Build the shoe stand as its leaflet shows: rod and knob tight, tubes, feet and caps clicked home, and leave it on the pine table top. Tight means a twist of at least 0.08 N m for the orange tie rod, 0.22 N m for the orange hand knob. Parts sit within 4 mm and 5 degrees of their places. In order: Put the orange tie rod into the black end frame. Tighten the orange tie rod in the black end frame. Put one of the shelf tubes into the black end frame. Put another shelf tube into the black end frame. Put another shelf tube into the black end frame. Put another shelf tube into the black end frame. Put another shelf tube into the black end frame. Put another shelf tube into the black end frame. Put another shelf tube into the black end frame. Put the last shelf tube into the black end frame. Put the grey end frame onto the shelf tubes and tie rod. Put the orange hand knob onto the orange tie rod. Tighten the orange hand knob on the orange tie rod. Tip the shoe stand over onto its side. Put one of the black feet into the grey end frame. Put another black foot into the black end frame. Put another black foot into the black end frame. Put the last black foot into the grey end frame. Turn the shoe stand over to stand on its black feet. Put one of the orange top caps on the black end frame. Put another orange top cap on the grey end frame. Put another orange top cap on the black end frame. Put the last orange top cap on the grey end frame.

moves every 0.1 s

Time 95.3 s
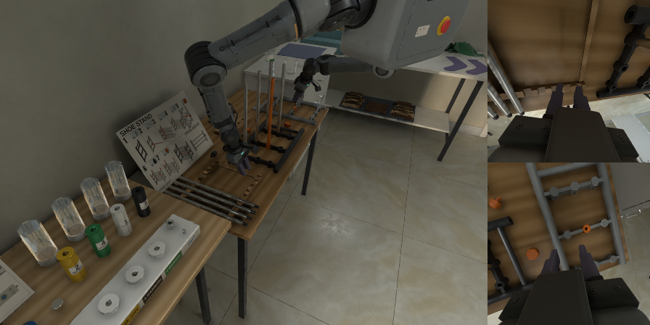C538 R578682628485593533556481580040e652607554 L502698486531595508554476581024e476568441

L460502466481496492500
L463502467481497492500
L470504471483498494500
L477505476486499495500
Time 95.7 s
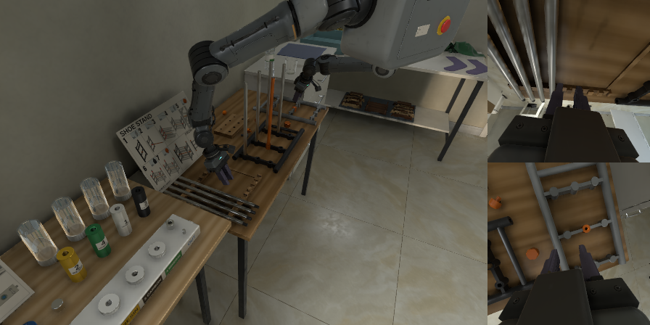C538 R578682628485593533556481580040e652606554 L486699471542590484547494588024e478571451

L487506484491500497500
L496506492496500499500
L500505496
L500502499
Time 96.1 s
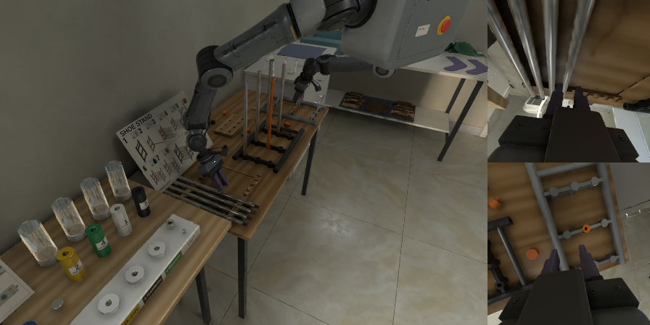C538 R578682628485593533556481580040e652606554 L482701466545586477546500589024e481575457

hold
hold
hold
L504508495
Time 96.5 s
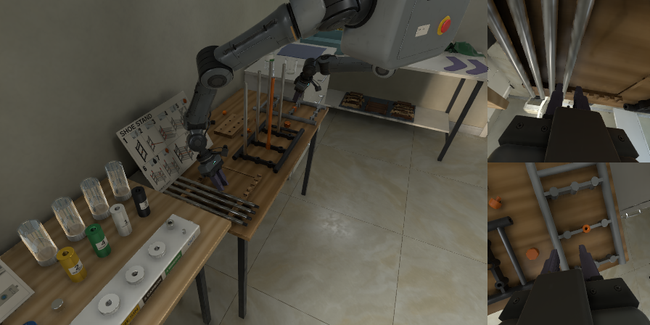C538 R578682628485593533556481580040e652606554 L482701467545587477546500589024e481575457

L508516490499501500500
L510519490
L508517494
L505512497
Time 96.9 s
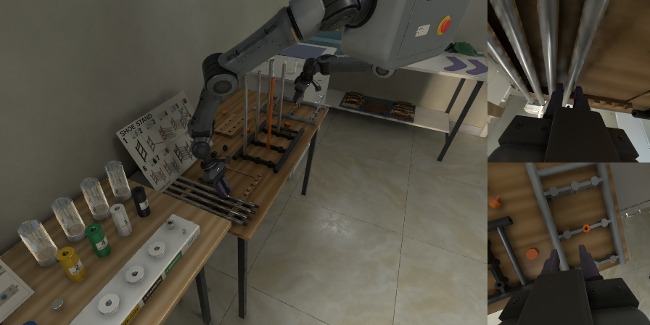C538 R578682628485593533556481580040e652606554 L486709463544586476547500588024e485581458

L504507498501500501476
L502504499
L500502499
hold
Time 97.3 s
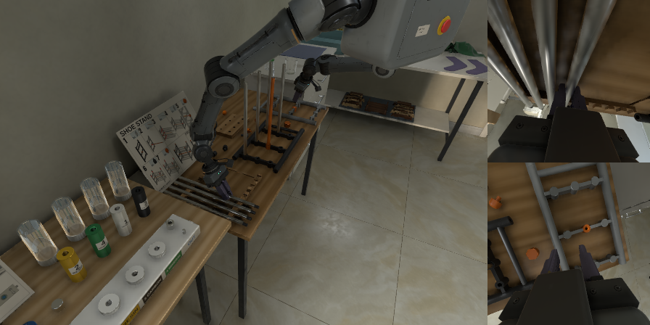C538 R578682628485593533556481580040e652606554 L487711462544587477547500588015e486583458

hold
hold
hold
L500488500
L501476500e481475487
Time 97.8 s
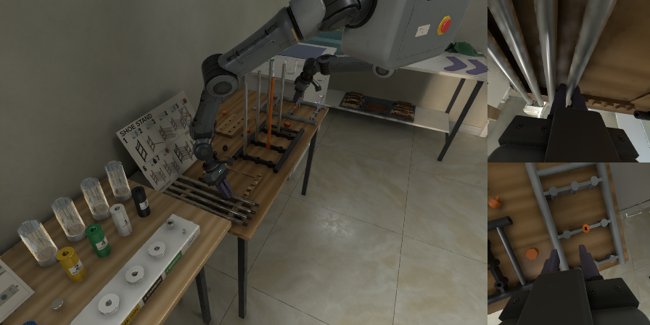C538 R578682628485593533556481580040e652606554 L487707463544587477547500588015e484581456

L500473502502501499500
L503476506505503498500
L511479514514508496500
L517481523524513494500
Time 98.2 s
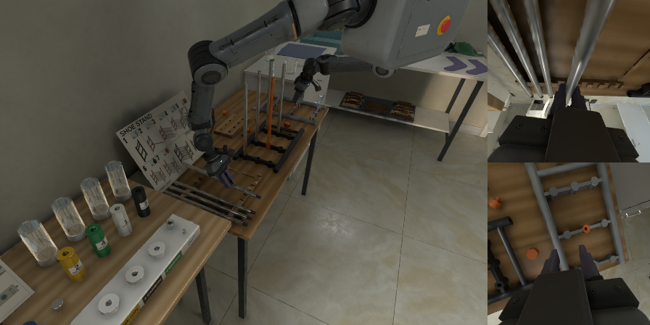C538 R578682628485593533556481580040e652606554 L490697467546588486555484582015e477569448

L519482528530517495500
L520482531534518497500
L520482532535518499500
L518481533536519502500
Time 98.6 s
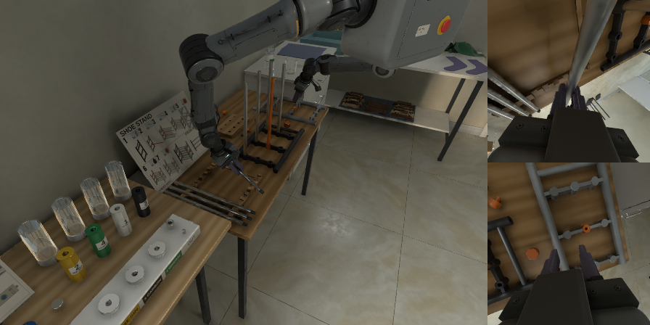C538 R578682628485593533556481580040e652606554 L499689481549585517572449546015e475562435

L515479534536518505500
L514477535535517507500e500491485
L513475536534517510500
L514473539534516512500
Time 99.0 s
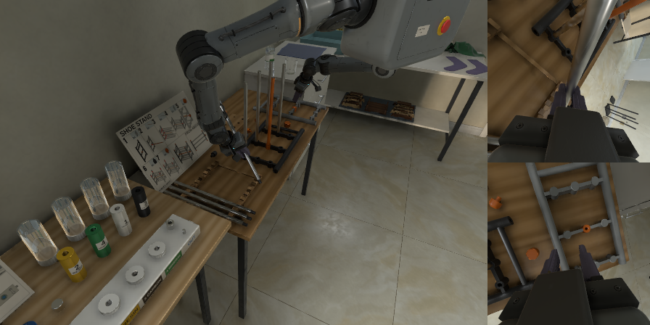C538 R578682628485593533556481580040e652607554 L506678496548574547585448495015e475558428

L516474540533514514500
L519475543531513516500
L522479545529511517500
L522484544526509517500
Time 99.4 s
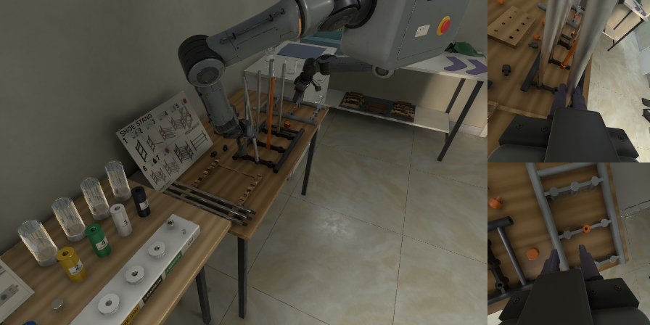C538 R578682628485593533556481580040e652607554 L513669513544560567590475463015e476561428

L519495535520507514500e503519518
L513505524514504510500e504519519
L507511513507502505500
L503512504502501502500
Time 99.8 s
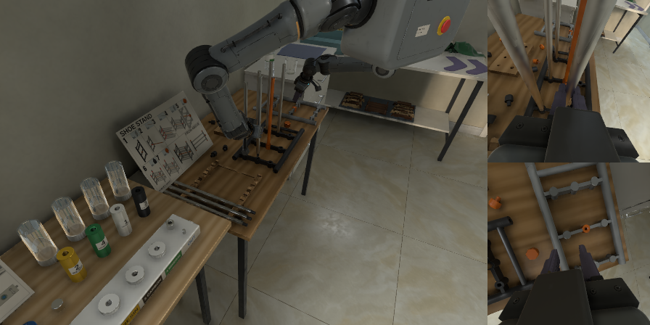C538 R578682628485593533556481580040e652607554 L520670525541550576588499453015e478569435

L501507501
L500502500
hold
hold
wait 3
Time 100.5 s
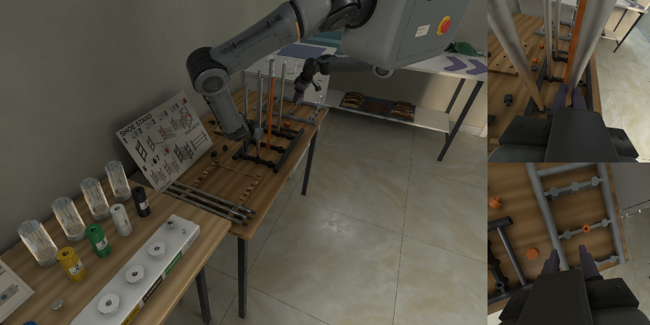C538 R578682628485593533556481580040e652607554 L520672525540550576588500453015e478570436

L499503500501500500500
L499507500
L500510500
L500511500
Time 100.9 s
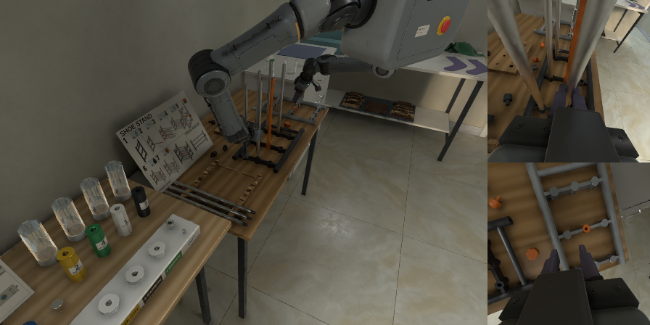C538 R578682628485593533556481580040e652607554 L520674525541549577588500453015e479572437

L500513499
L500513498499500500500
L500513495497500501500
L500514492496500501500
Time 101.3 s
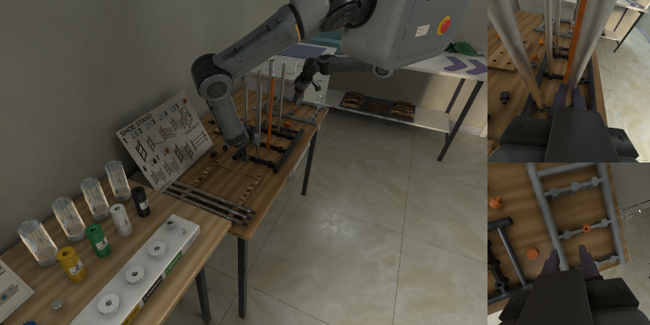C538 R578682628485593533556481580040e652606554 L519678525541549577588500453015e481575438

L501515491
hold
hold
L500507496498500501500
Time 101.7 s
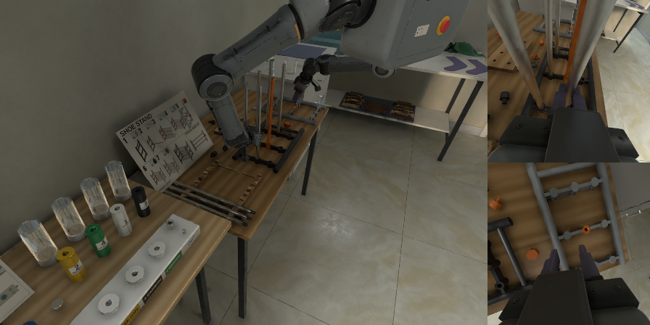C538 R578682628485593533556481580040e652606554 L519678525541549577588500453015e481575438

L500502500500500500515
L500500500
hold
hold
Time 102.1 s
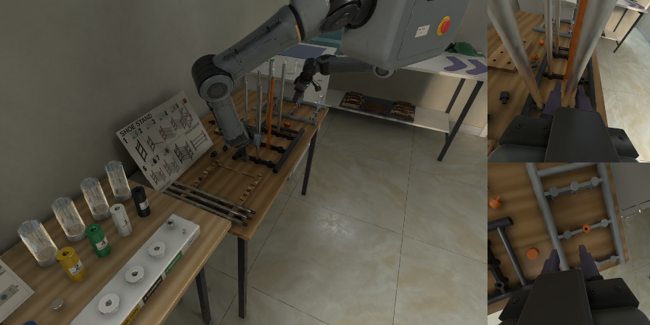C538 R578682628485593533556481580040e652607554 L519678525541549577588500453030e481575438

hold
hold
L494497489
L488495478500500500494
L487497475498499498500
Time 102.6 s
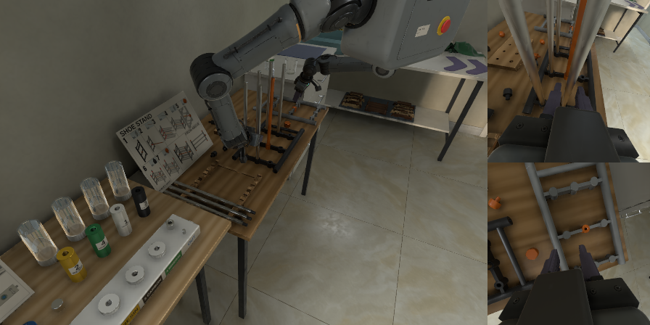C538 R578682628485593533556481580040e652607554 L517677520541549577588500453030e480573435

L489500477494499496500
L489508477486497491500e494487496
L487516474477494486500
L485521470471492483500
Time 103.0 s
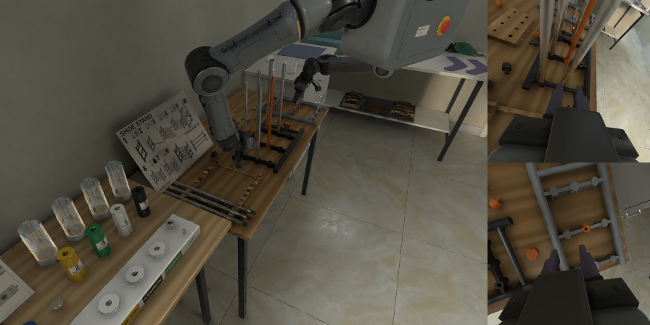C538 R578682628485593533556481580040e652607554 L512679511543556570589483458024e478568432

L484523467467490483500
L481523466466487485500
L479521465466486487500
L477519463465485489500
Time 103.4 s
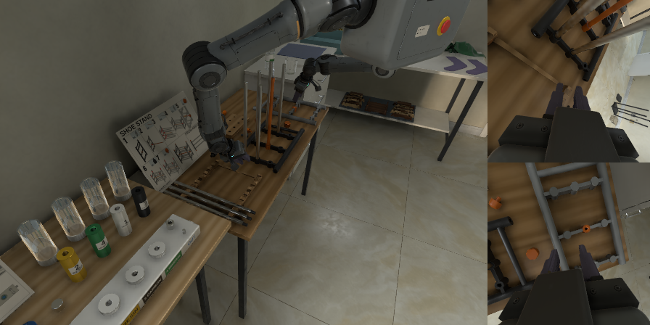C538 R578682628485593533556481580040e652607554 L503690494550576542584446498024e476566434

L475517462465483492500e497499516
L473515461465481494500
L472512461464481497500
L472509462464480499500
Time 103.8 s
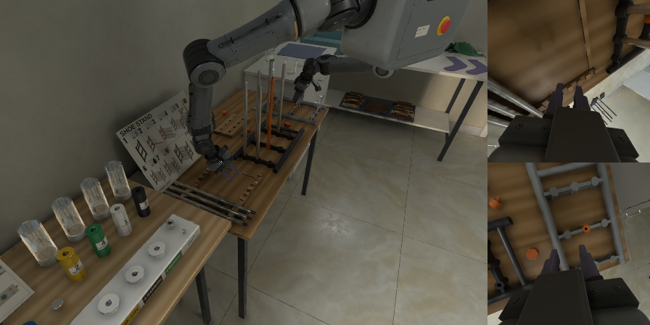C538 R578682628485593533556481580040e652607554 L491697477550586511572452549024e476567441

L472507465465479502500
L475506467467480505500
L480506471470482506500
L488507480479488505500
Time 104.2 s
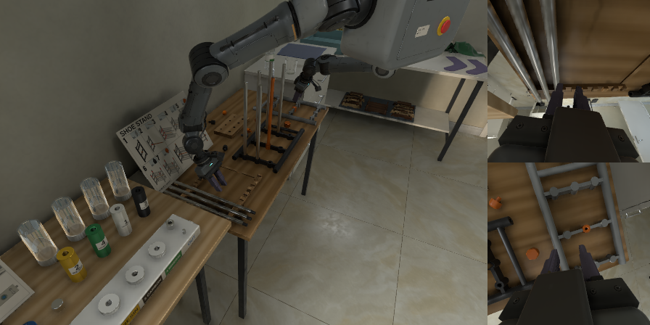C538 R578682628485593533556481580040e652607554 L480699462546587483552490585024e478572450

L496508489489494503500
hold
L500502499499500501500
hold
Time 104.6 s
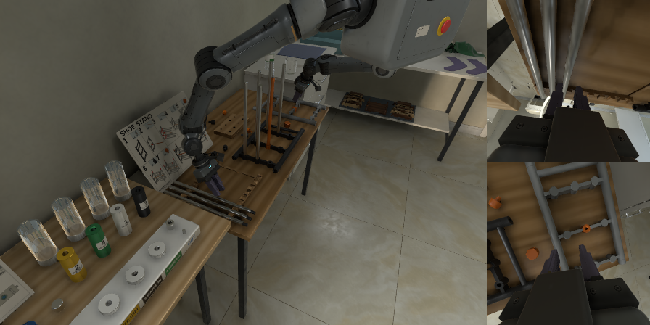C538 R578682628485593533556481580040e652607554 L479701459544587477547500588024e480575453

L500500500500500500500
L500500500
hold
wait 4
L504508495
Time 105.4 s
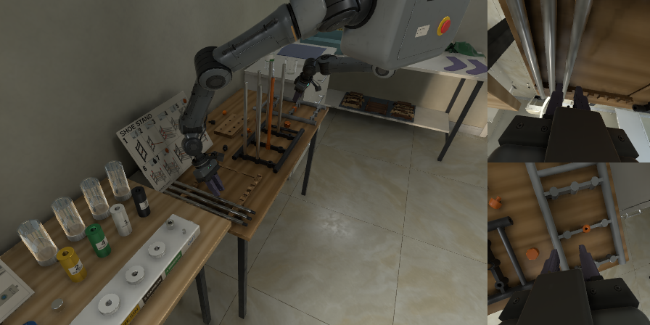C538 R578682628485593533556481580040e652607554 L479701459544587477547500588024e480575453

L508516490
L510519490
L508517494
L506512498
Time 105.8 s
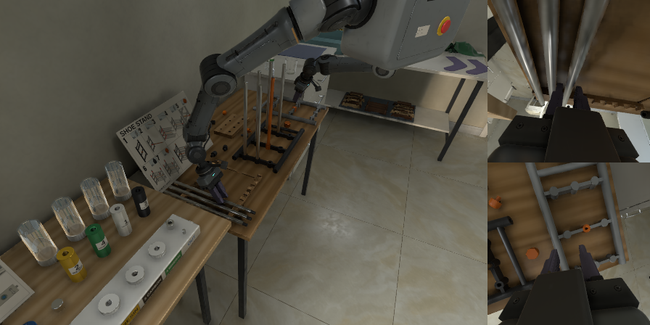C538 R578682628485593533556481580040e652607554 L482709456544587476547500588024e484581454

L504508499500499500476
L502504498
L501502499
hold
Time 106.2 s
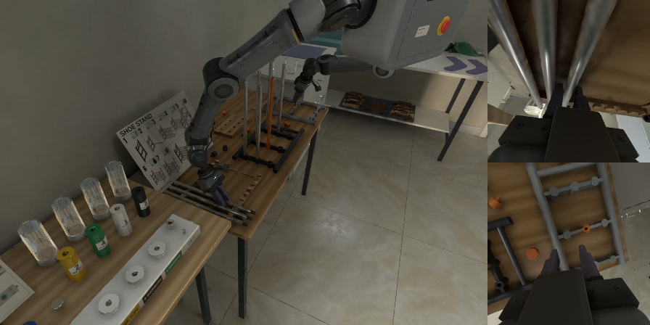C538 R578682628485593533556481580040e652607554 L484711455544587477546500589024e485583454

hold
hold
hold
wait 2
L499487500e489485494
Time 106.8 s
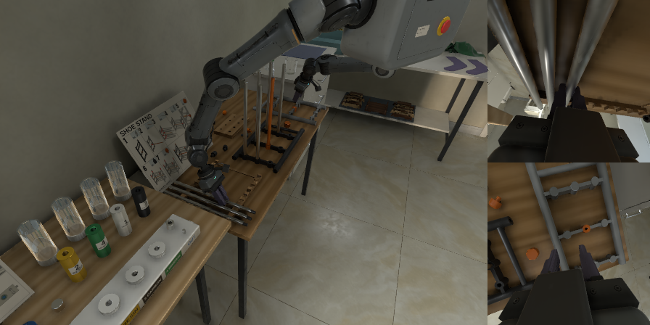C538 R578682628485593533556481580040e652607554 L484711455544587477546500589015e485583454

L500475500e481472486
L501472500502501500500
L507474500504502499500
L517475503508505499500
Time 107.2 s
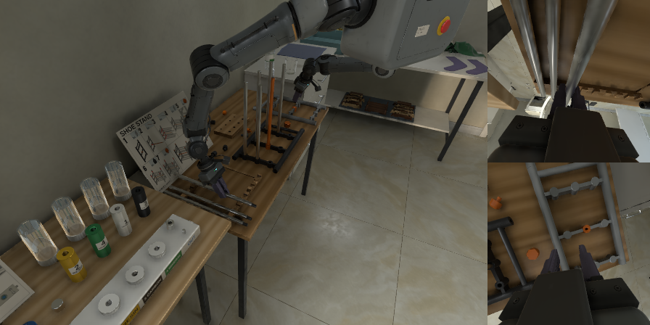C538 R578682628485593533556481580040e652607554 L485700455544587479548497588015e477571446

L525475506513508500500
L532477508517510501500
L538478510520512501500
L544479512522514502500
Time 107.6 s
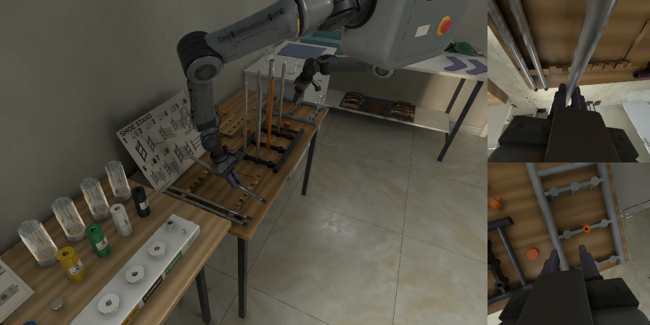C538 R578682628485593533556481580040e652607554 L498689458541591494561478576015e475558429

L546480515524515504500
L547482518524515506500
L547484519523515507500
L546486522523516508500e503500493
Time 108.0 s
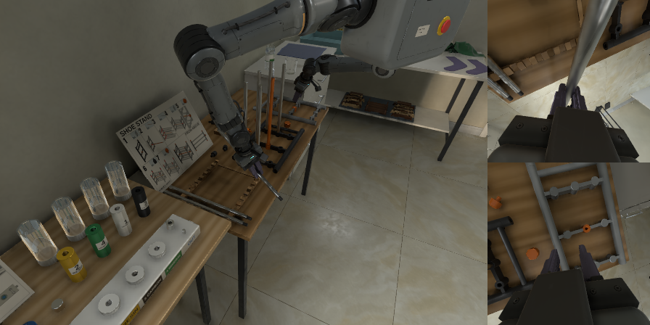C538 R578682628485593533556481580040e652607554 L519681466534592518579462548015e477553418

L545488525522515509500
L543491530520514510500
L541494534519513511500
L538495541518511511500
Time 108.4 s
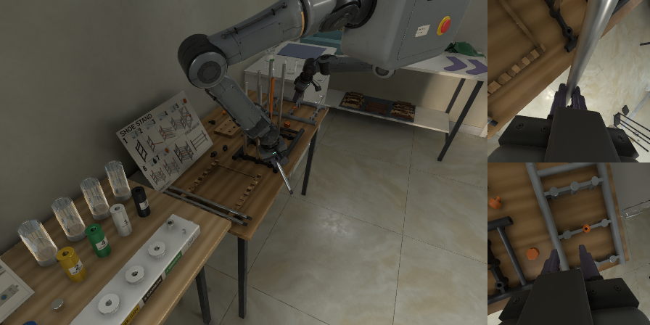C538 R578682628485593533556481580040e652607554 L538677479526588540592465517015e478559420

L534495547517509511500e507536526
L529495552515507511500e509537531
L524495555514505510500e511536531
L519493558513502509500e513533531
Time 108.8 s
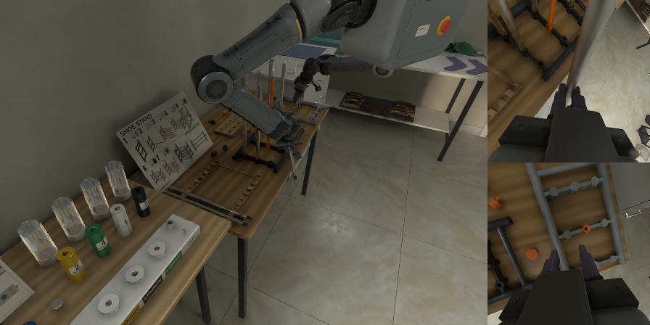C538 R578682628485593533556481580040e652606554 L551675501518580557598478499015e482575433

L516491559512501507500e514529532
L514490560511500506500e515526533
L512490561511499506500e516524534
L510489561510498506500e518521534
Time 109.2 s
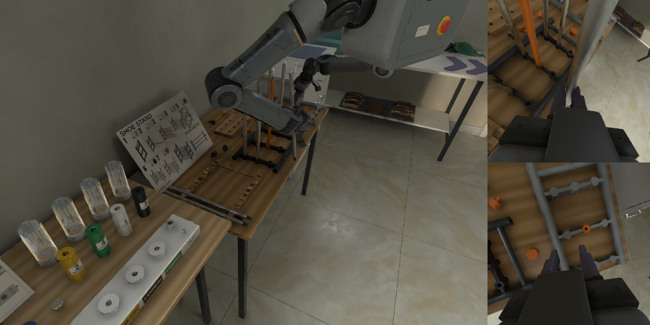C538 R578682628485593533556481580040e652607554 L558671528511570570599489496015e489587447

L508489560510497505500e519518534
L507490560510497504500e520516535
L507492560510497504500e522515535
L506495558509497504500e524514534
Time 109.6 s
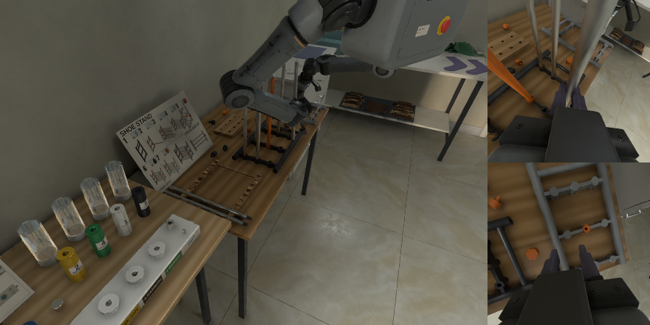C538 R578682628485593533556481580040e652606554 L561667555503559581600496500015e498595463

L505499553508497503500e526512531
L503504540506498502500e523510524
L502509526504498502500e519508516
L501512513502499501500
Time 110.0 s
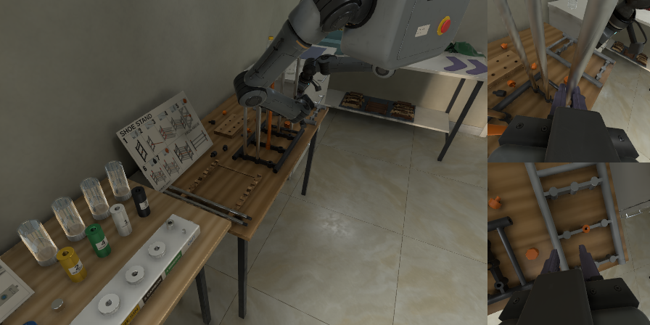C538 R578682628485593533556481580040e652607554 L563668573497551586600500503015e508599474

L501511505501500500500
hold
L499502500
hold
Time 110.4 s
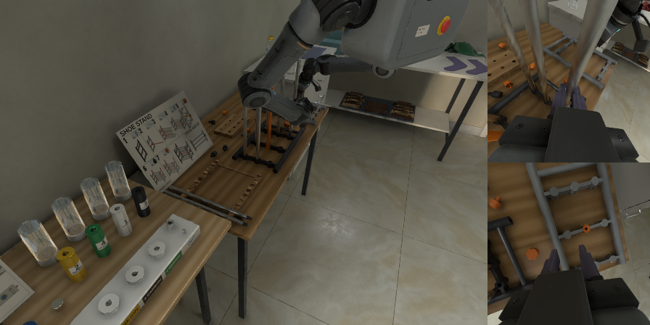C538 R578682628485593533556481580040e652607554 L563671575497550586600500503015e510601475

hold
hold
hold
hold
L500503500501500500500
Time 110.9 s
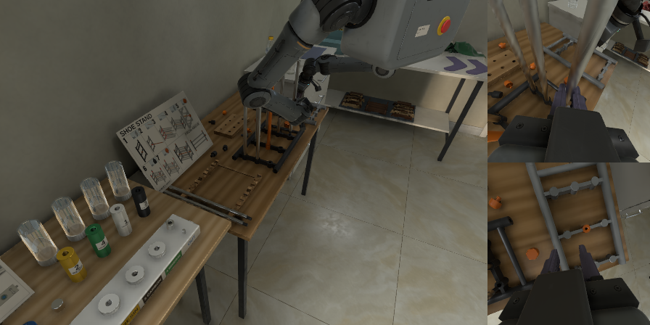C538 R578682628485593533556481580040e652607554 L563672575497550586600500503015e510601475

L499507501
L499510500
L500512500
L500513499
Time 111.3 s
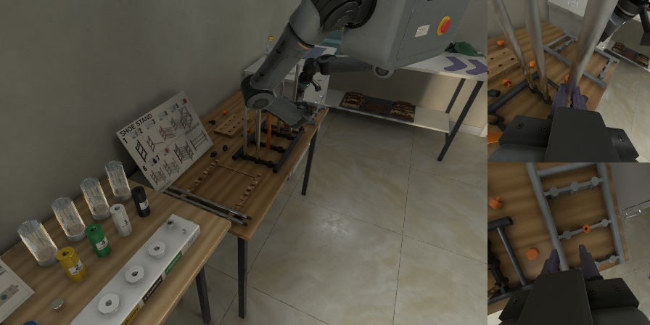C538 R578682628485593533556481580040e652607554 L563676575497550587600500503015e513602475

L500513498499499501500
L500513496498500501500
L500514493496501501500e501500501
L499515492
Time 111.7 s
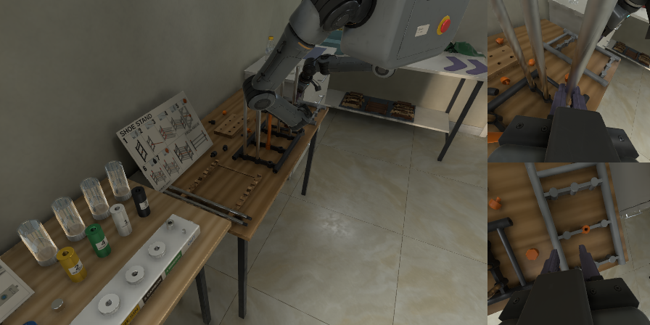C538 R578682628485593533556480580040e652606554 L563678575497550587600500504015e515603475

hold
hold
L500507496498500501500
L500501499500500500515
L500500500
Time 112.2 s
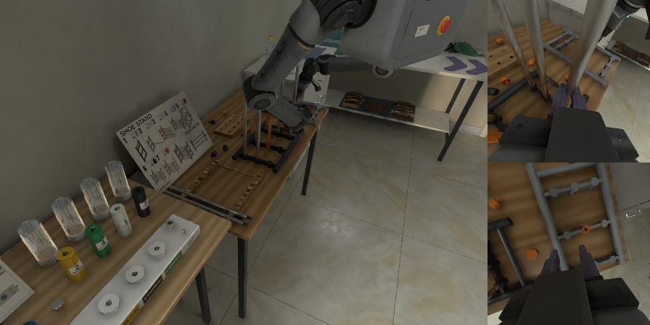C538 R578682628485593533556481580040e652607554 L563678575497550587600500504015e514603475

hold
hold
L500499500
hold
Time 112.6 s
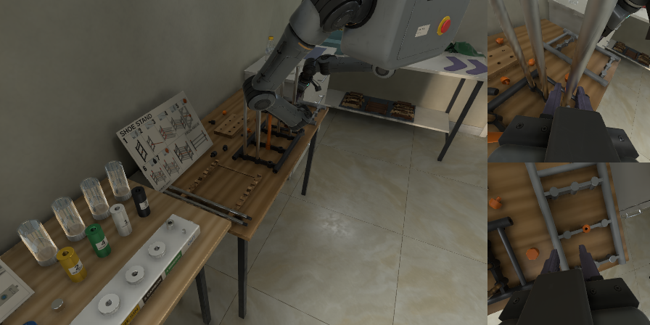C538 R578682628485593533556481580040e652606554 L563678575497550587600500504030e514603475

hold
hold
L501498488
L501495475500500500494
